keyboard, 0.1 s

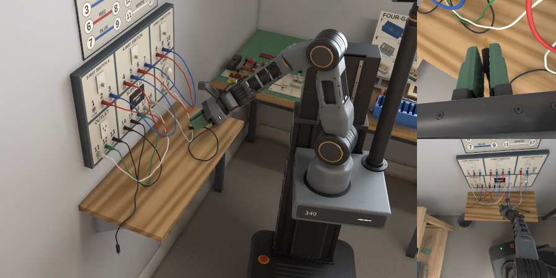R -17 1032 1403, -82 55 -18, -17 7 98, 11. Base. Camera 1213, 2 62 79, 100 -3 0

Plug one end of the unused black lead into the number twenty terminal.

> d7 r2 w19 e4 x11
